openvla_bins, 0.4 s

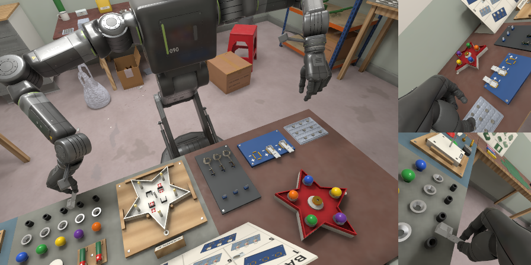R -440 204 704, 9 66 75, -97 21 -7, 0, tips 15 42 124, 16 54 126, 6 44 70, -10 40 62, -21 39 57. L 375 -139 720, 8 67 74, -3 -74 68, 17, tips 15 -24 124, 15 -70 126, 6 -43 74, -10 -40 66, -21 -39 60. Base. Camera 1420, -8 -67 -74

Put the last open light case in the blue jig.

128 122 130 153 155 114 0 128 128 128 128 128 128 128 128 126 128 128 127 128 129 126 128 128 128 128 128 128 45 128 128 128 128 128 128 128 128 128 128 128 128 128 128 128 128 128 128
